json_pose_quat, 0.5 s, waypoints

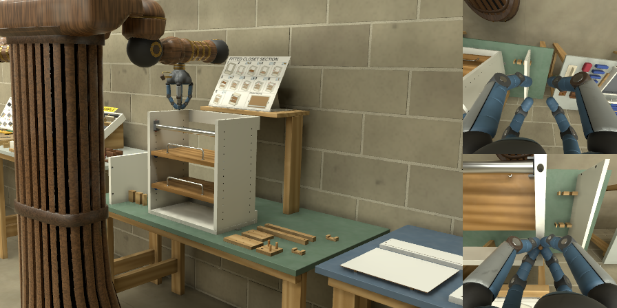R 714 162 522, 0 -1 -100, 78 62 0, 8, tips 0 -12 179, 14 0 179, 0 15 179, -13 0 179. L 423 552 618, 20 0 -98, -69 71 -14, 50, tips 0 35 178, 35 0 179, 0 -35 178, -35 0 178. Base. Camera -1280 -1633 726, 79 58 -16, 59 -80 2
{"right": {"position": [0.714, 0.162, 0.522], "rotation": [0.001, 0.436, 0.900, -0.002], "gripper": 0.008, "thumb": [0.000, -0.012, 0.179], "index": [0.014, 0.000, 0.179], "middle": [0.000, 0.015, 0.179], "ring": [-0.013, 0.000, 0.179]}, "left": {"position": [0.423, 0.552, 0.618], "rotation": [0.094, -0.380, 0.919, -0.038], "gripper": 0.050, "thumb": [0.000, 0.035, 0.178], "index": [0.035, 0.000, 0.179], "middle": [0.000, -0.035, 0.178], "ring": [-0.035, 0.000, 0.178]}, "base": [0.000, 0.000, 0.000]}

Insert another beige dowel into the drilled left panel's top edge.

{"right": {"position": [0.693, 0.108, 0.574], "gripper": 0.027, "thumb": [0.000, -0.023, 0.179], "index": [0.023, 0.000, 0.179], "middle": [0.000, 0.024, 0.179], "ring": [-0.024, 0.000, 0.178]}, "left": {"ring": [-0.034, 0.001, 0.178]}}
